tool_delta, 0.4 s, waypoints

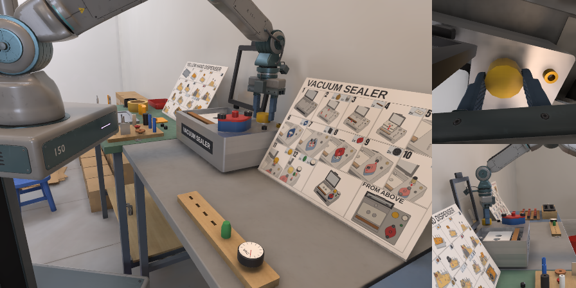R 162 203 898, 0 100 0, 73 0 -68, 47. Camera 337, 1 32 95, 100 -3 0

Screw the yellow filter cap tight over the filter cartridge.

R500501500500500535515
